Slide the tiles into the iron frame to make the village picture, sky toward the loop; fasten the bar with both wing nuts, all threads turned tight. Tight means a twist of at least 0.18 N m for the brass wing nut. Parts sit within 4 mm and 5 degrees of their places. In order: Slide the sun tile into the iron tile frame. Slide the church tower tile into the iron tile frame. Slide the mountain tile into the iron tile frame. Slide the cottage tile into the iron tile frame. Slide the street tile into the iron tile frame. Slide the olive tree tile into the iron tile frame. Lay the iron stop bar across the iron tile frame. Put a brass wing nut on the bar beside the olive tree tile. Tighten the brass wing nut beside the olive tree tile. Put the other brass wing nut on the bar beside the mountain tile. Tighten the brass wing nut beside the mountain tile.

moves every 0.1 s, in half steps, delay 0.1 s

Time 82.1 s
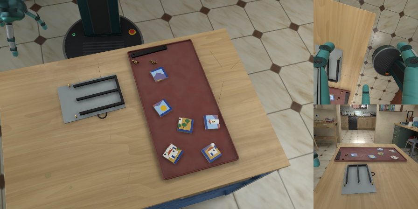C564 R395701417494600494499506600148t500416653i573542653m427542653e425658497

hold
B500500503
B500500511
B500500522
R502500499 B500500534
B500500544
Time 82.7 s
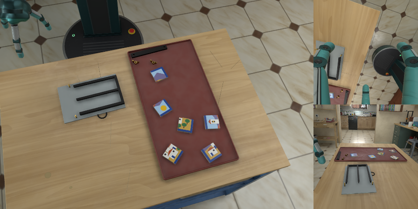C564 R401701415494600494495506600148t500416653i573542653m427542653e427658497

B500500553
R502500499 B500500560
B500500567
B500500572
R502500501 B500500575
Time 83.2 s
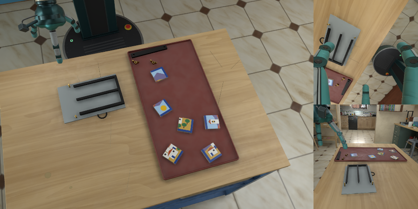C564 R431701411496600493473506596148t500416653i573542653m427542653e437658496

B500500578
B500500579
B500500577
B500500574
B500500569
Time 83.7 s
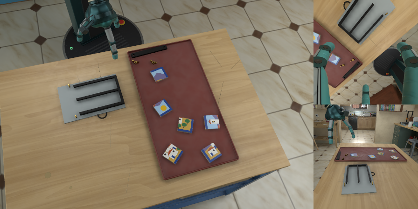C564 R472701415498600492446506584148t500416653i573542653m427542653e452658499

B500500563
B500500556
B500500548
R498500499 B500500538
B500500527
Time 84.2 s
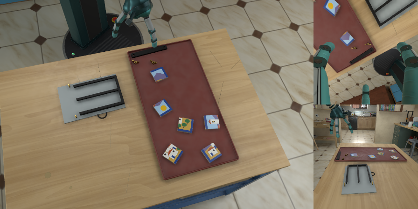C564 R499701426500600491429506570148t500416653i573542653m427542653e463658503

B500500517
R498498499 B501500507
B510500500
R499500498 B524500498
B539500499
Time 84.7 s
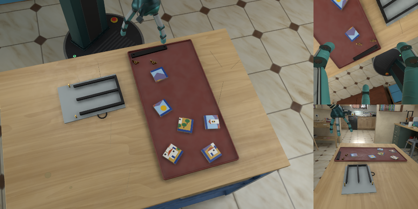C564 R505700427501600491426507567148t500416653i573542653m427542653e467658504

B549500499
B554500499
B553500499
B546500500
B534500500
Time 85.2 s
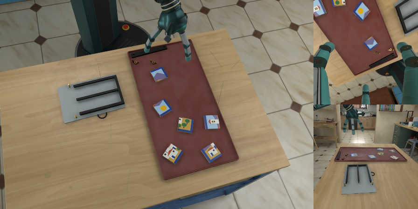C564 R528702410500600492426506567148t500416653i573542653m427542653e487658488

B518500500
B507500495
B506500483
B512500465
R499502496 B519499449
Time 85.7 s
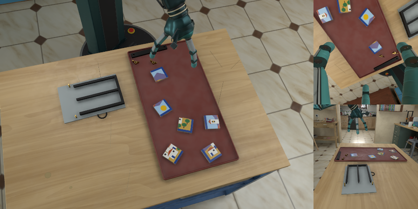C564 R530701404500600491429506570148t500416653i573542653m427542653e494658481

B523499439
B524499437
B522499441
B519499450
B513499465
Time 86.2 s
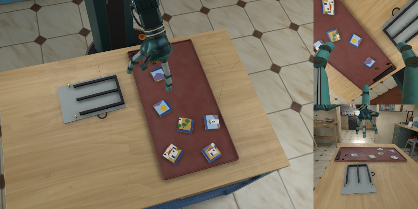C564 R510702383498600492446506584148t500416653i573542653m427542653e493658468

B506500484
R503498503
hold
hold
R500500500
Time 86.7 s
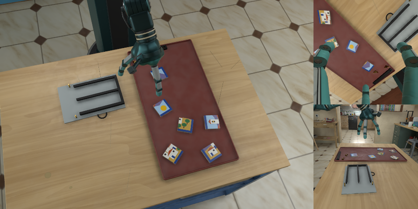C564 R506701380498600492450506586148t500416653i573542653m427542653e492658464

hold
hold
hold
hold
R507498496495498495500t500502500i499499500m501499500
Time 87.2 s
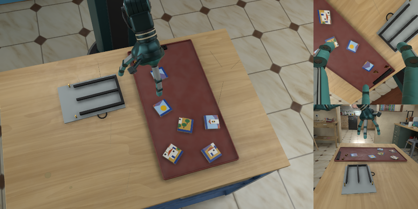C564 R506701380498600492450506586148t500416653i573542653m427542653e492658465

R518498489484496488500t500507500i494497500m506497500
R534498479473492476500t500512500i490494500m510494500
R548496471463490468500t500511500i490494500m510494500
R554494469458490465500t500508500i491495500m509495500
R553492472458492467500t500505500i491495500m509495500
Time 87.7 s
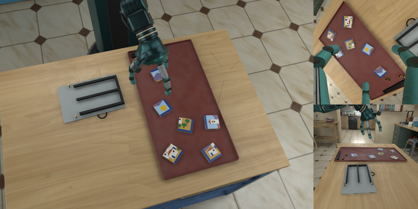C564 R515700374518594470448535578126t500429653i562536653m438536653e491660470

R540494477469496475500t500505500i491495500m509495500
R523498486482498486500t500506500i491495500m509495500
R511498493490500494500t500507500i491495500m509495500
Rt500508500i490494500m510494500
R500500500499500498500t500508500i490494500m510494500
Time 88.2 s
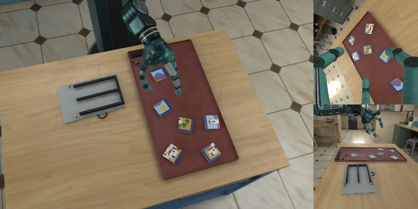C564 R523699369532582453453557567099t500438653i549528653m451528653e490662474

R501500502t500508500i491495500m509495500
Rt500508500i496498500m504498500
Rt500508500i496498500m504498500
R500504500t500510500
R500514500t500502499i494496499m506496499e500514500
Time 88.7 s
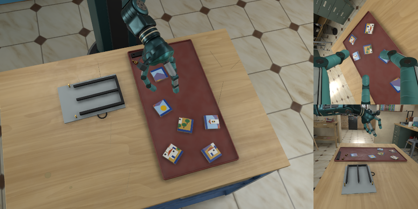C564 R523699370533582453454557567076t500451653i539522653m461522653e490662475

R500528500t500508498i486492496m514492496e500530500
R500540500t500503499i498499499m502499499e500540500
R500548500t500502501i505503501m496503501e500540500
R500548500t500499501e500540500
R500544500e500540500
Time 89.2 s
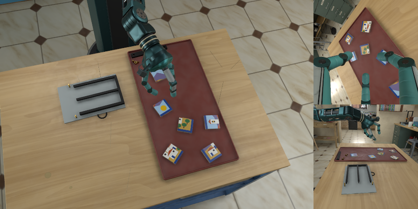C564 R523709370533582453454557567065t500457652i535520652m465520652e490669475

R500538500i501501500e500540500
R500538500e500540500
R500538500e500540500
R500542500e500540500
R500540500e500540500
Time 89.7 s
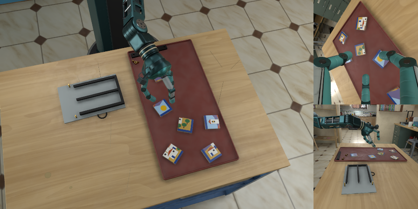C564 R523720370533582453454557567069t500457652i537522652m463521653e490680475

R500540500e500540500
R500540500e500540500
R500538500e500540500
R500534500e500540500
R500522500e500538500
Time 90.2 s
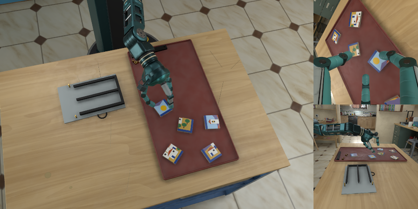C564 R523731370533582453454557567069t500457652i537522652m463521653e490692475

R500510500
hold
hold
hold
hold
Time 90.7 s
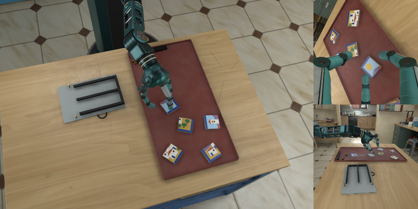C564 R523733370533582453454557567069t500457652i537522652m463521653e490696475

hold
R511504503
R523506510
R538510517
R544512519
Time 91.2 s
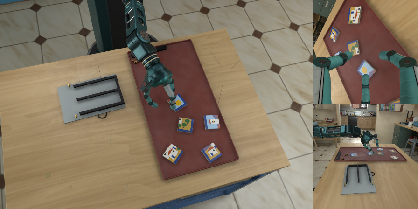C564 R526734371533582453454557567069t500457652i537522652m463521653e491696475

R538514517
R526516512500502500500
R512510505
hold
hold
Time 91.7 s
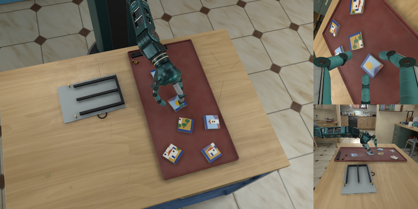C564 R533737374532582452454557568069t500457652i537522652m463521653e493697478

R502492501500498500500
R504484501498498501500
R516486504
R523494509
R521504509
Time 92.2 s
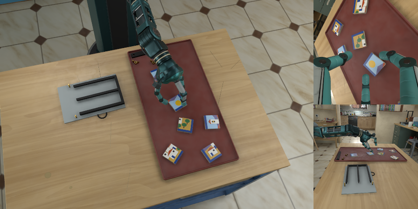C564 R536735375532582452453558567069t500457652i537522652m463521653e493697478

R514512507502500499500
R505512505
hold
hold
hold
R502508499
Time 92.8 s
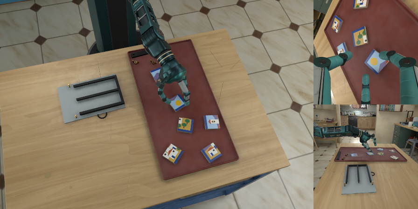C564 R538736376532582453454557568069t500457652i537522652m463521653e494697479

R502516499
R500524500
R500526500
R500520500
R499512498
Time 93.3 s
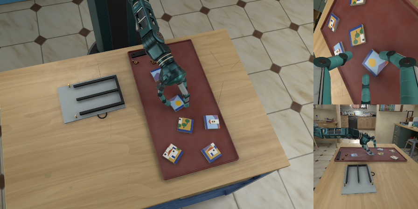C564 R538741376533582453454557568069t500457652i537522652m463521653e494697479

R500506500
hold
hold
R500502500t500506500i495497500m505497500
R500504500t500511500i490494500m510494500
R500504500t500512500i490494500m511494500
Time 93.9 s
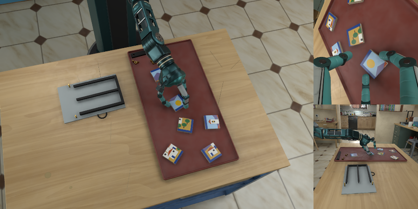C564 R538743376533582453454557568067t500458653i537521652m464521653e494697478

R500504500t500505500i496498500m503498500
Rt500504499i493496498m507496498
Rt500509496i485491494m516491494
Rt500515493i477486489m524486489
Rt500513495i475486489m525486489
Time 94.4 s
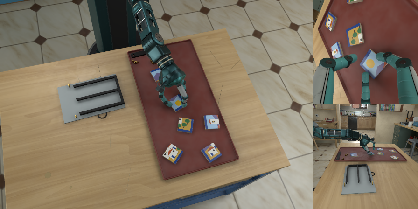C564 R538743376533582453454557567050t500471651i531518653m469518653e494697478

hold
Rt500502500m525486488
hold
Rt500499500
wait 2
R500496500
R500488500
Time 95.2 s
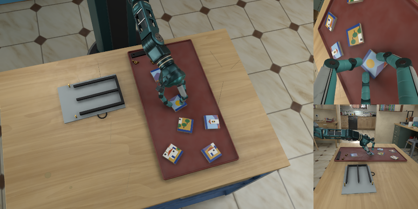C564 R538743376533582453454557568042t500483646i531518653m469518653e494697478

R500474500
R500468500
R500472500
R500480500
hold
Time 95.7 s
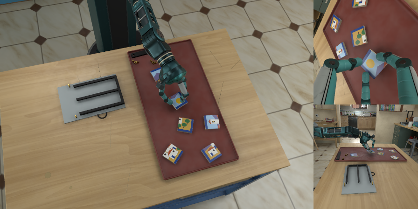C564 R538737376532582453454557568042t500483646i531518653m469518653e494697479

hold
hold
hold
hold
R485494498
R466490494500502500500
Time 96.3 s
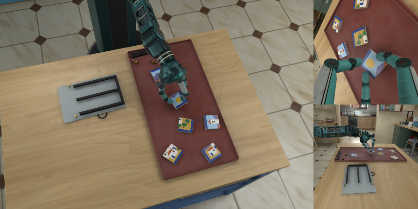C564 R538736376533582453454557568042t500483646i531518653m469518653e494697479

R433486490500506500500
R408482489500508500500
R393486486500508500500
R389494485502508499500
R386500484502508499500
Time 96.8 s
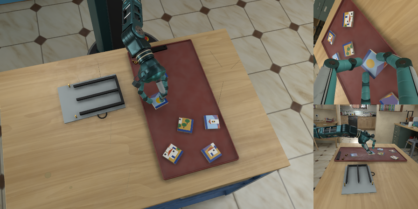C564 R516733373530582451458557570042t500483646i531518653m469518653e490698480

R386504484501508502500
R387506486501508502500
R385504487501510502500
R381500486499510502500
R379498488501510502500
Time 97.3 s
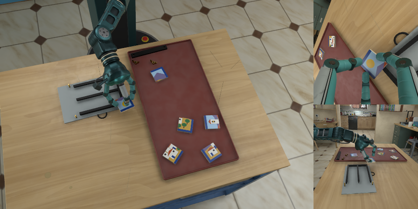C564 R484733369526582449463557573042t500483646i531518653m469518653e483696475

R379496488500508500500
R379494488500508500500
R383500487501508502500
R389506487501508502500
R399512491500510500500
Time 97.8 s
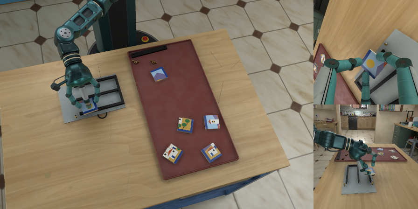C564 R451733365522582447469557576042t500483646i531518653m469518653e470691466

R412516494500510500500
R435514498500508500500
R461510500501506502500
R484506500
hold
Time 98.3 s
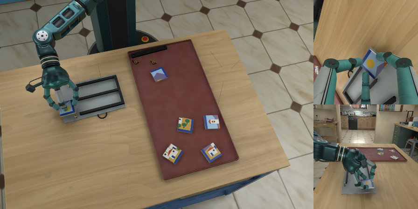C564 R432737364518582446474557578042t500483646i531518653m469518653e458684459

hold
hold
hold
hold
R503506505
R504514509
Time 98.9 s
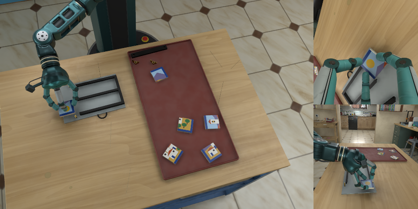C564 R432737364518582446474557578042t500483646i531518653m469518653e458684459

R504522509500502500500
R503524505
R505520503
R507510502
R512504505
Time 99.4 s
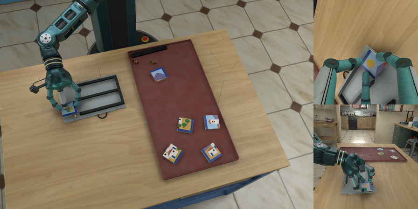C564 R434742366517582446475557578042t500483646i531518653m469518653e459685460

R516502506
R520500507
R522498507
R520500507
R511498503
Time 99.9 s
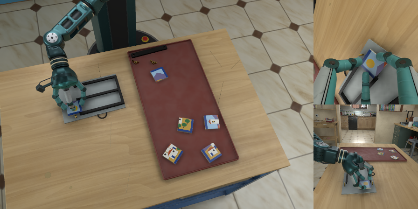C564 R439743368517582446475557578042t500483646i531518653m469518653e463688463

hold
hold
R500500500
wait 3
Rt500497501i479488491m521488491
Rt500486504i492495496m508495496
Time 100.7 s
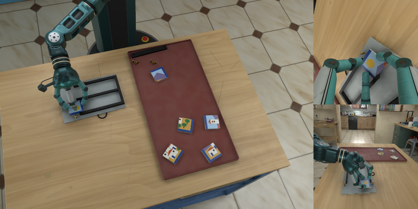C564 R440743368517582446475557578042t500483646i531518653m469518653e464689464

Rt500477506i504502499m496502499
Rt500478505i507504500m493504500
Ri508504500m492505500
Ri505503500m495503500
Ri501501500m498501500
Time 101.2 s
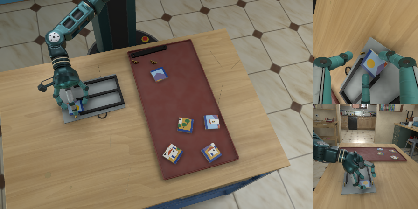C564 R440743368517582446475557578069t500457653i537522652m463521652e464689464

hold
hold
R502498499502500491500
R504494499506500482500
R510494499507500480500
R521496503506500482500
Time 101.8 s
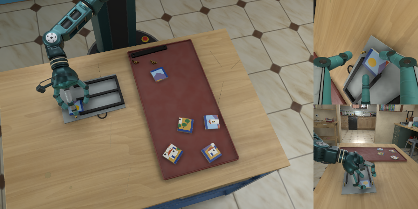C564 R441742368524582448479557580070t500457653i538522652m462522652e462688463

R533498508503500489500
R540500512
R543500514
R538500513
R527500508
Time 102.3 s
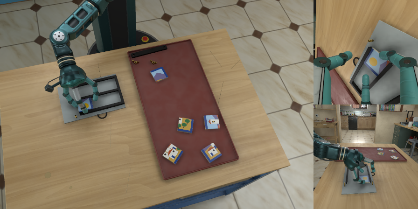C564 R450741371529581449483556581070t500457653i537522652m462522652e466690466

R517500504
hold
R502500501
hold
hold
R500492500
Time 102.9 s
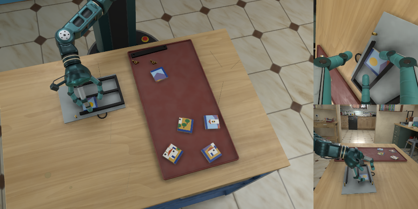C564 R453741371530581449483557581070t500457653i538522652m462522652e470692469

R502482499
R515472496499494504500
R537468490497484511500
R569472480495472520500
R597480475493462529500
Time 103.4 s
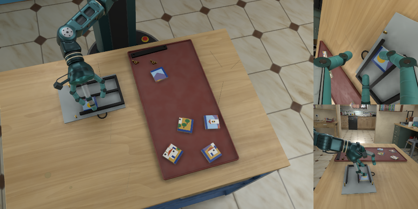C564 R459735370529582450473557578070t500457653i538522652m462522652e471693469

R608488472492456533500
R611492473492456533500
R611494473492458531500
R611498475492456531500
R612500477490456532500
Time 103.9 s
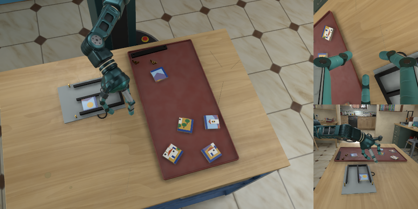C564 R489733363522587455430546554070t500457653i538522652m462522652e479692463

R612500479488458532500
R613500483488458532500
R612498485488458532500
R613496489488458532500
R613496491488460532500
